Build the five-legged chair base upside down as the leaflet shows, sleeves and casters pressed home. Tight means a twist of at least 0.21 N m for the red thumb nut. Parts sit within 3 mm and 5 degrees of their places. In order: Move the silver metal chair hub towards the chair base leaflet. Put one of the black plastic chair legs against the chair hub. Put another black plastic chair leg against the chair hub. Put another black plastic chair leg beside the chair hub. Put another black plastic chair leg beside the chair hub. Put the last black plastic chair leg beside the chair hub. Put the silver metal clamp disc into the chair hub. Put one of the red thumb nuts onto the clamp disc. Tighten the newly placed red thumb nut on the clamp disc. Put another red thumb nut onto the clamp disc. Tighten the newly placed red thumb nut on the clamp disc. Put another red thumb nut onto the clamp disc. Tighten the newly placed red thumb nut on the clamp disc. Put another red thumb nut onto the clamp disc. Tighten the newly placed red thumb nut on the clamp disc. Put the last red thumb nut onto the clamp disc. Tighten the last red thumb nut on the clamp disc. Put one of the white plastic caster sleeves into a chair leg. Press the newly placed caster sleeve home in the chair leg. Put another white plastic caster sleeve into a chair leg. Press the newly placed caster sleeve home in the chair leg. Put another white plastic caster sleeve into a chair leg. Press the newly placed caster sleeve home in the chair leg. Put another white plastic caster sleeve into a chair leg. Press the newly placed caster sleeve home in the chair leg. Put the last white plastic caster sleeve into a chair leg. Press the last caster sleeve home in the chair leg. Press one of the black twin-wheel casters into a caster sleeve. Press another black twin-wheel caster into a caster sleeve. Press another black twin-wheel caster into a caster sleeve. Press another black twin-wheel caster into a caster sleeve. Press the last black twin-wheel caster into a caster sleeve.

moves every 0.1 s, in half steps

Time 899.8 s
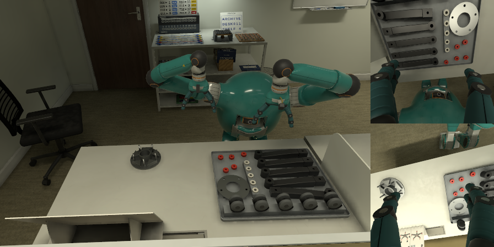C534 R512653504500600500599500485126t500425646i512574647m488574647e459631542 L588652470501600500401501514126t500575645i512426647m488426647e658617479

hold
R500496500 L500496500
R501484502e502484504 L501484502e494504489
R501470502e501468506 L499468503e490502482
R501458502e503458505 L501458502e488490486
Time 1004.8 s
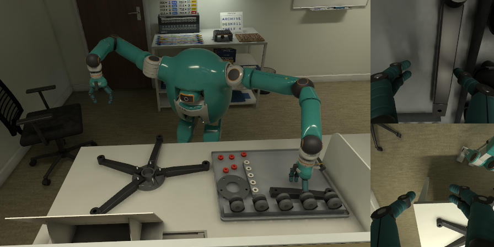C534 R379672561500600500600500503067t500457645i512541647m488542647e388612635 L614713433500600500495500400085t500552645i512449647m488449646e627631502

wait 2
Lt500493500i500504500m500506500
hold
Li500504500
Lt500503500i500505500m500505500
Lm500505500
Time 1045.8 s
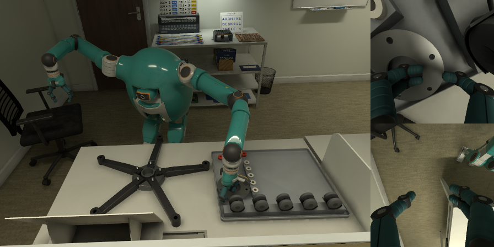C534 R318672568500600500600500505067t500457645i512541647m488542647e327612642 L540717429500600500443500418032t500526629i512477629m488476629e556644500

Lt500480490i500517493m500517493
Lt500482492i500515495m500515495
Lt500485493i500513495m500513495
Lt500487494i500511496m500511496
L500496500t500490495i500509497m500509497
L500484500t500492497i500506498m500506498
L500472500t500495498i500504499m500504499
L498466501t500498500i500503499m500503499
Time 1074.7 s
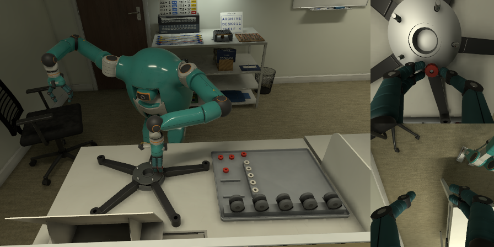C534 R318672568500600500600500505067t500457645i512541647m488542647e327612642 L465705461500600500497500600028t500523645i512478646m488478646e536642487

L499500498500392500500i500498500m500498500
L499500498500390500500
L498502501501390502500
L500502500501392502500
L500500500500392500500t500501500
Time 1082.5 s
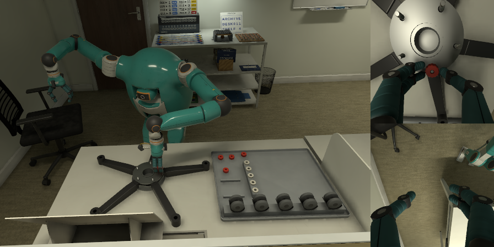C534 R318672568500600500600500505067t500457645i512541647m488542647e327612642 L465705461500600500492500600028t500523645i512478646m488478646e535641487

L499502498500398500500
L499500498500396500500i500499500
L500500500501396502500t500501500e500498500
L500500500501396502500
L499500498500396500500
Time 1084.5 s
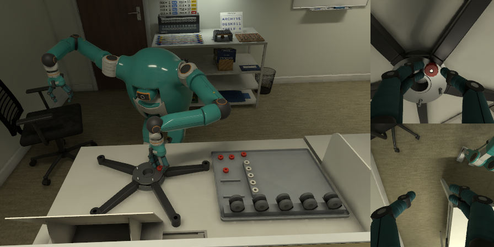C534 R318672568500600500600500505067t500457645i512541647m488542647e327612642 L466705460500600500575500434031t500525645i512476646m488477646e535646487

L500500500
hold
hold
Lt500497500i500504500m500505500
L500500500500502500500
Lt500497500
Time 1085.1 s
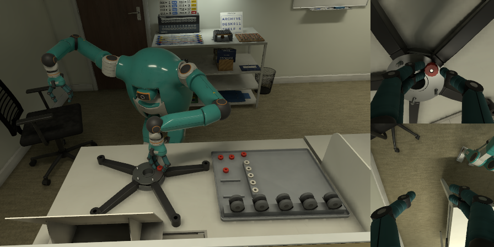C534 R318672568500600500600500505067t500457645i512541647m488542647e327612642 L466705460500600500581500441028t500524645i512478646m488478646e535646487

L499498503500502500500t500497500i500504500m500505500
L499498503500506500500t500497500i500504500m500504500
L500500500500512500500t500501500m500505500
L500500500500524500500t500501500i500499500m500501500
L500500500500542500500t500486495i500510497m500510496
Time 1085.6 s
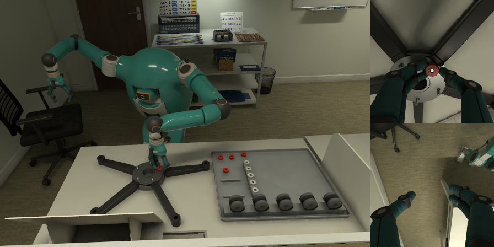C534 R318672568500600500600500505067t500457645i512541647m488542647e327612642 L465705460500600500574500432023t500522645i512481646m488484647e535646487

L500502500500570500500t500474489i500519493m500519492
L500504500500592500500t500477490i500518493m500517492
L500504500500600500500t500475488i500520491m500519491
L500506500499604498500t500474487i500521491m500520491
L500506500499604498500t500471484i500524489m500523489
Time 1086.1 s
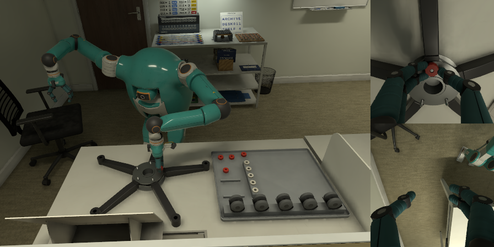C534 R318672568500600500600500505067t500457645i512541647m488542647e327612642 L465705460500600500500500400017t500518644i512483646m488486645e535645487

L500508500499604498500t500468482i500527487m500525487
L500510500500604500500t500467480i500528486m500526486e499492498
L500510500500604500500t500467481
L500512500499604498500m500526487
L500512500499604498500
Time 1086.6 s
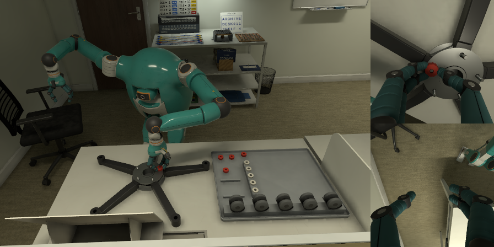C534 R318672568500600500600500505067t500457645i512541647m488542647e327612642 L465705461501600500417501445016t500518644i512483646m488486645e535644487

L500512500500604500500
L500514500500604500500
L500512500500606500500
L500512500500604500500
L497514499500604500500
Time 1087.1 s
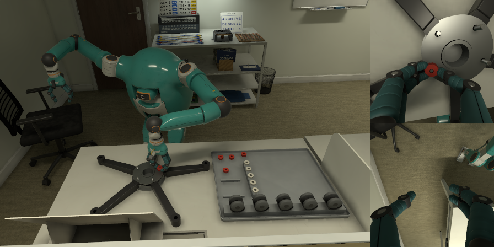C534 R318672568500600500600500505067t500457645i512541647m488542647e327612642 L465705461501600500408501539016t500518643i512483646m488486645e535643487

L497512499500596500500
L497512499500560500500
L496512500501524502500
L496512500
hold
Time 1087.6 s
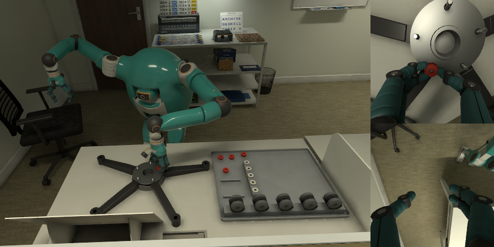C534 R319672568500600500600500505067t500457645i512541647m488542647e327612642 L466706461500600499435501576016t500517643i512483646m488486645e535643487

hold
L496512500500510500500e497498499
L497512499500518500500
L497510499503520501500
L498510501503522501500
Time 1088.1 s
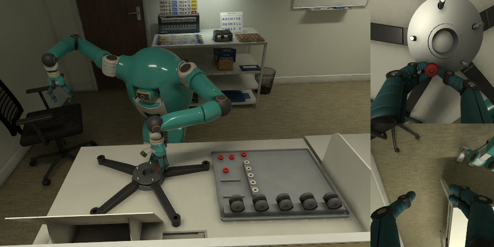C534 R318672568500600500600500505067t500457645i512541647m488542647e327612642 L466705461500600500444500583016t500518643i512483646m488486645e535642487

L498510501500522500500
L498508501500522500500
L500508500500522500500
L501508502502520499500
L501508502502514499500
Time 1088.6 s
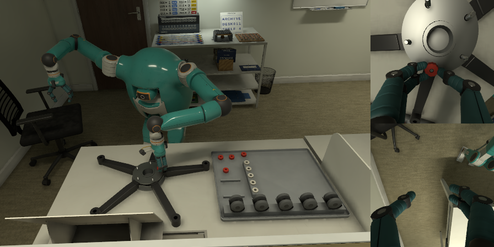C534 R318672568500600500600500505067t500457645i512541647m488542647e327612642 L466705461500600499460501592015t500518643i512483646m488487645e536641487

Lt500468482i500530485m500524488
L498506501
hold
Lt500475488i500523490m500519492
Lt500491497i500508498m500507498
Lt500501500i500499500m500499500
Lt500502500i500498500m500498500
Lt500503500i500497500m500497500
Lt500503500i500497500m500496500
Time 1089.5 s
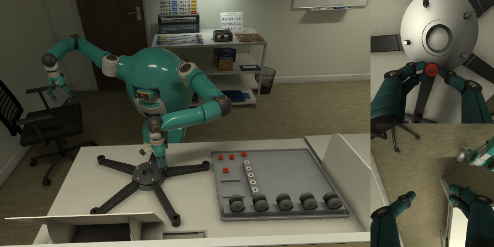C534 R318672568500600500600500505067t500457645i512541647m488542647e327612642 L466706461501600500462501592021t500521644i512480646m488485645e536641487

L498504501t500507501i500494500m500489501
Lt500505501m500488501
Lm500491501
Lt500502501i500498501m500497501
Lt500502501
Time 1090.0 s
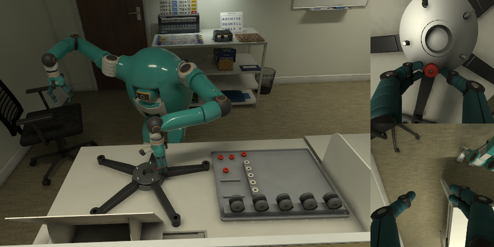C534 R318672568500600500600500505067t500457645i512541647m488542647e327612642 L466706461500600500462500592035t500526645i512474646m488473647e536642487

L500498500t500502501m500501500
L502496499t500502501
Lt500501500
L500496500
L500488500t500499500
